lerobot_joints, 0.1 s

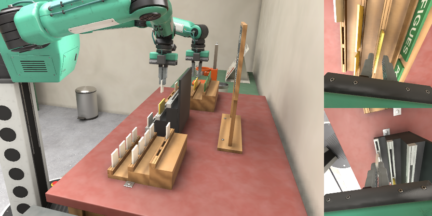R joints 105 18 -109 102 -78 79 10, 522 -28 953, -4 -10 -99, 94 -34 0, 4. L joints 96 27 -105 74 -81 80 -65, 710 174 937, -1 0 -100, 94 -33 0, 20. Torso joints 613. Base. Camera 436 -1063 1223, 8 93 -35, 100 -8 2
{"right_j1.pos": 104.7, "right_j2.pos": 18.0, "right_j3.pos": -108.9, "right_j4.pos": 102.3, "right_j5.pos": -77.9, "right_j6.pos": 79.2, "right_j7.pos": 10.2, "right_grip.pos": 4, "left_j1.pos": 96.3, "left_j2.pos": 27.3, "left_j3.pos": -104.7, "left_j4.pos": 73.5, "left_j5.pos": -81.1, "left_j6.pos": 80.2, "left_j7.pos": -64.9, "left_grip.pos": 18, "t1.pos": 613.1, "forward.pos": 0.0, "left.pos": 0.0, "turn_left.pos": 0.0}

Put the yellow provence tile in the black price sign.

{"right_j1.pos": 102.7, "right_j2.pos": 16.4, "right_j3.pos": -109.8, "right_j4.pos": 100.6, "right_j5.pos": -79.4, "right_j6.pos": 78.0, "right_j7.pos": 10.4, "right_grip.pos": 0, "left_j1.pos": 96.3, "left_j2.pos": 27.3, "left_j3.pos": -104.7, "left_j4.pos": 73.6, "left_j5.pos": -81.1, "left_j6.pos": 80.2, "left_j7.pos": -64.7, "left_grip.pos": 18, "t1.pos": 613.1, "forward.pos": 0.1, "left.pos": 0.0, "turn_left.pos": 0.0}
